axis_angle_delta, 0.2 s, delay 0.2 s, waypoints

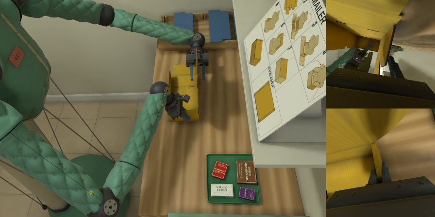R 697 -7 35, 49 -7 -87, -14 -99 0, 9. L 777 192 69, -13 -95 -29, 99 -14 1, 45. Base. Camera 649 -811 1161, -4 61 -79, 99 -8 -12

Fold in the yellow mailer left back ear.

right position: 0.0 0.0 -0.1; rotation: -0.12 -0.98 0.15 0.2; gripper: 0.0
left position: 0.1 1.8 -0.2; rotation: 0.99 -0.11 0.00 5.4
base: 0.0 0.0 0.0
